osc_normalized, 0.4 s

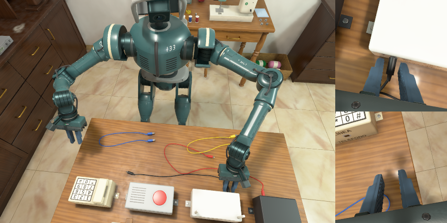R 497 -322 148, 42 0 -91, 0 -100 0, 24. L 607 356 50, 46 1 -89, 2 -100 -1, 24. Base. Camera 793 133 888, -55 -8 -83, -11 99 -2

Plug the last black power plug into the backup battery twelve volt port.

[-0.003, 0.126, 0.000, 0.000, 0.000, 0.000, 0.57, -0.072, -0.016, 0.097, -0.008, 0.012, -0.014, 0.57, 0.000, 0.000, 0.000]
